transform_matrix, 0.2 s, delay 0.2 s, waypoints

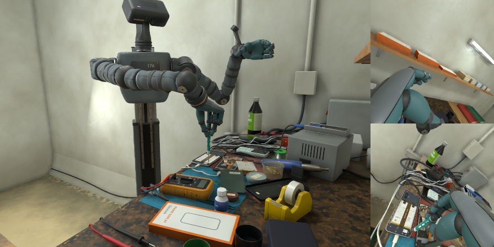R 397 197 129, -8 10 -99, -57 81 13, 1, tips 15 38 124, 25 55 126, 6 53 125, -10 43 56, -22 42 51. L 322 388 411, 79 -56 -24, -61 -76 -23, 96, tips 15 12 123, 21 -106 124, 4 -106 125, -13 -107 122, -28 -104 102. Camera 1174 -46 342, -96 20 -22, 20 98 -1
right matrix: -0.815 -0.573 -0.082 0.397 -0.579 0.809 0.101 0.197 0.008 0.129 -0.992 0.129; gripper: 0.001; thumb: 0.015 0.038 0.124; index: 0.025 0.055 0.126; middle: 0.006 0.053 0.125; ring: -0.010 0.043 0.056; little: -0.022 0.042 0.051
left matrix: 0.056 -0.612 0.789 0.322 -0.329 -0.757 -0.565 0.388 0.943 -0.228 -0.244 0.411; gripper: 0.096; thumb: 0.015 0.012 0.123; index: 0.021 -0.106 0.124; middle: 0.004 -0.106 0.125; ring: -0.013 -0.107 0.122; little: -0.028 -0.104 0.102

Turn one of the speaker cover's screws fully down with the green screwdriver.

right matrix: -0.818 -0.570 -0.080 0.397 -0.575 0.812 0.101 0.197 0.007 0.128 -0.992 0.127; gripper: 0.000; thumb: 0.016 0.048 0.121; index: 0.023 0.048 0.124; middle: 0.006 0.049 0.123
left matrix: 0.057 -0.612 0.788 0.322 -0.330 -0.757 -0.564 0.388 0.942 -0.228 -0.245 0.412
